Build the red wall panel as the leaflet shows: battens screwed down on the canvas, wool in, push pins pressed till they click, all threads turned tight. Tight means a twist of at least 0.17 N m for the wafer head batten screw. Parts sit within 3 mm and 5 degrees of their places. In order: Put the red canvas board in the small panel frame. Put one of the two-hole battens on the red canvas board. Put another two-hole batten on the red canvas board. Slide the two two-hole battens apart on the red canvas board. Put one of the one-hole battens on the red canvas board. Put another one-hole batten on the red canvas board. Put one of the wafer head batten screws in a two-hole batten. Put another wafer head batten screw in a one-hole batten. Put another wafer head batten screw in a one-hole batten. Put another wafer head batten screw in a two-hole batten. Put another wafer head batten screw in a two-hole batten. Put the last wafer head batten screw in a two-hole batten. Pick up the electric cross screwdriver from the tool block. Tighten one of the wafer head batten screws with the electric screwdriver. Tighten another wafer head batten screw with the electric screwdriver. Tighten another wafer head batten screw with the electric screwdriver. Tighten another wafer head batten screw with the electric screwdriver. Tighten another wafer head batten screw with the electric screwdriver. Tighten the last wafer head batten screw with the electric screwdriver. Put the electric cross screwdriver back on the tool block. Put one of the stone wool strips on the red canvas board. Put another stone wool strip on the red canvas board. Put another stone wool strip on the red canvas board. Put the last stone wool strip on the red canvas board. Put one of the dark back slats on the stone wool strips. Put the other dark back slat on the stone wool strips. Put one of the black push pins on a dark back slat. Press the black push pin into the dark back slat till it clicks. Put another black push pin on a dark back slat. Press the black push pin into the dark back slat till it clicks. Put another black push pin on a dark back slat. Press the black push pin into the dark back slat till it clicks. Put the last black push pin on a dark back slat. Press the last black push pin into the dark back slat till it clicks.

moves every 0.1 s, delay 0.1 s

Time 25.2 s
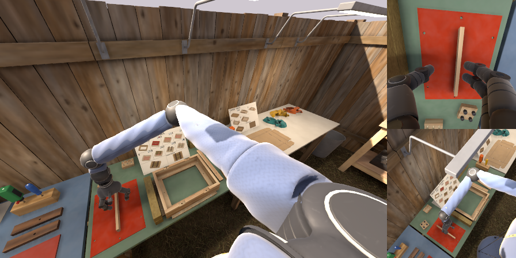C537 R386704335499600496412497452058t500452677i515533678m485533678e478577373

R487509501504500499500t500512500i500495500m500495500
R492505500t500512500i500497500m500496500
R496502500t500505500i500499500m500499500
R499500500501500500500t500508498i500491498m500492498
Rt500505500i500499500m500499500
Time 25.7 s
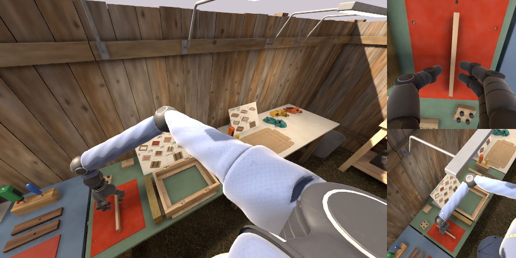C537 R380708335501600500412501452035t500469676i515526678m485526678e473579369

Rt500509498i500494499m500494499
Rt500500501i500503501m500502501
Rt500500501
Rm500503501
hold
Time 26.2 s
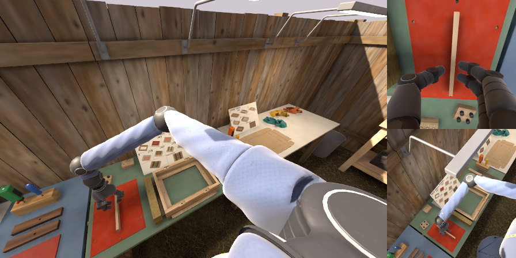C537 R380708335501600500412501452029t500473677i515525678m485524678e473579369

hold
R500499499
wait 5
R499507497
R498517496e495511494
R498526496e494515492
R498529498
